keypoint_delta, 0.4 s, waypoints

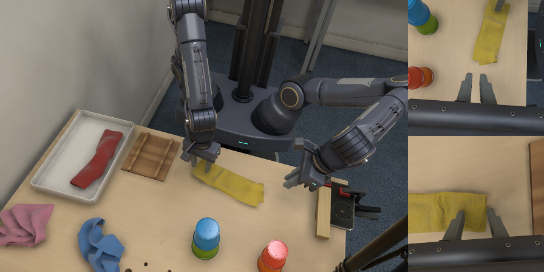R 46 965 685, 3 100 -1, -89 3 45, 40. L 281 817 538, -41 90 13, 31 0 95, 13. Base. Camera 988, 4 76 64, 100 -6 0

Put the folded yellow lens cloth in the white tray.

R497506501498501498500500502 L499501500501499501501500501 B500499500
